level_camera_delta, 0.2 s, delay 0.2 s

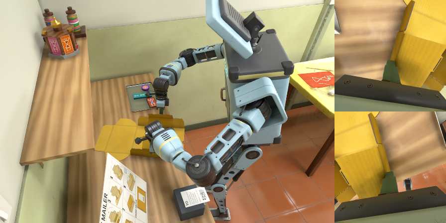R -38 1015 1077, -1 98 -18, 8 18 98, 0. L -58 1015 802, 2 98 18, 7 -18 98, 0. Base. Camera 1095, 0 67 74, 100 0 0

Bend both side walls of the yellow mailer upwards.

R504522552500500500501 L495522448500500500501
